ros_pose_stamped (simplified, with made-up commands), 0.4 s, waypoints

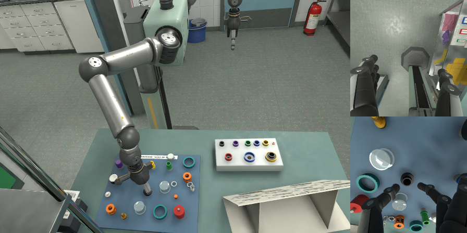R 13 -715 57, 2 1 -100, -63 78 0, 38, tips 0 -29 145, 23 103 129, 0 27 147, -23 103 129. L 380 155 235, 0 0 -100, 0 -100 0, 126, tips 0 76 145, 23 -74 147, 0 -74 147, -23 -74 147. Base. Camera 312 -1157 945, -19 68 -71, 98 14 -12
right_pose: {position: {x: 0.0126, y: -0.7148, z: 0.0574}, orientation: {x: -0.335, y: 0.942, z: 0.004, w: 0.010}}
right_gripper: {position: 0.0382}
right_thumb: {thumb_x: 0.0000, thumb_y: -0.0287, thumb_z: 0.1449}
right_index: {index_x: 0.0230, index_y: 0.1026, index_z: 0.1291}
right_middle: {middle_x: 0.0000, middle_y: 0.0272, middle_z: 0.1467}
right_ring: {ring_x: -0.0230, ring_y: 0.1026, ring_z: 0.1291}
left_pose: {position: {x: 0.3805, y: 0.1549, z: 0.2355}, orientation: {x: -1.000, y: -0.001, z: 0.001, w: 0.000}}
left_gripper: {position: 0.1261}
left_thumb: {thumb_x: 0.0000, thumb_y: 0.0757, thumb_z: 0.1449}
left_index: {index_x: 0.0230, index_y: -0.0740, index_z: 0.1466}
left_middle: {middle_x: 0.0000, middle_y: -0.0740, middle_z: 0.1466}
left_ring: {ring_x: -0.0230, ring_y: -0.0740, ring_z: 0.1466}
base: {forward: 0.0000, left: 0.0000, turn_left: 0.000}

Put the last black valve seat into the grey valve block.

right_pose: {position: {x: 0.0133, y: -0.7177, z: 0.0372}, orientation: {x: -0.335, y: 0.942, z: 0.001, w: 0.008}}
right_thumb: {thumb_x: 0.0000, thumb_y: -0.0282, thumb_z: 0.1449}
right_middle: {middle_x: 0.0000, middle_y: 0.0268, middle_z: 0.1463}
left_pose: {position: {x: 0.3805, y: 0.1549, z: 0.2353}, orientation: {x: -1.000, y: -0.001, z: 0.001, w: 0.000}}
base: {forward: 0.0000, left: -0.0001, turn_left: 0.000}
